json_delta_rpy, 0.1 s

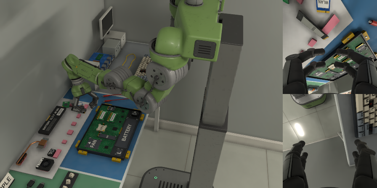R 139 -614 110, 0 0 -100, 96 -26 0, 126, tips 18 -74 147, 18 74 147, -18 74 147, -18 -74 147. L 495 -1 51, -30 14 -94, -74 -66 13, 25, tips 18 22 130, 18 -19 129, -18 -18 129, -18 19 129. Base. Camera -48 1121 1109, 18 -77 -62, -97 -25 2

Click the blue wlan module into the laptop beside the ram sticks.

{"left": {"position": {"x": 7.2, "y": -2.0, "z": 0.7}, "rotation": {"roll": -1.0, "pitch": 0.8, "yaw": 6.9}, "thumb": {"thumb_x": 0.0, "thumb_y": -0.3, "thumb_z": 1.1}}}
